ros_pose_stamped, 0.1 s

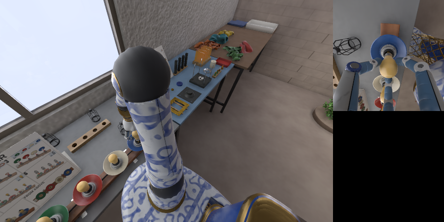R 353 -103 976, 1 0 -100, -89 45 -1, 37, tips 0 -26 146, 23 13 146, -23 13 146. Base. Camera -12 90 1603, 40 -51 -76, -78 -62 0
pose: {position: {x: 0.3527, y: -0.1026, z: 0.9759}, orientation: {x: -0.523, y: 0.852, z: -0.005, w: 0.004}}
gripper: {position: 0.0367}
thumb: {thumb_x: 0.0000, thumb_y: -0.0258, thumb_z: 0.1458}
index: {index_x: 0.0230, index_y: 0.0129, index_z: 0.1461}
middle: {middle_x: -0.0233, middle_y: 0.0133, middle_z: 0.1457}
base: {forward: 0.0000, left: 0.0000, turn_left: 0.000}

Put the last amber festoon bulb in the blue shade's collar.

pose: {position: {x: 0.3531, y: -0.1030, z: 0.9672}, orientation: {x: -0.523, y: 0.853, z: -0.005, w: 0.004}}
gripper: {position: 0.0217}
thumb: {thumb_x: 0.0000, thumb_y: -0.0158, thumb_z: 0.1425}
index: {index_x: 0.0091, index_y: 0.0053, index_z: 0.1403}
middle: {middle_x: -0.0097, middle_y: 0.0058, middle_z: 0.1403}
base: {forward: 0.0000, left: -0.0001, turn_left: 0.000}
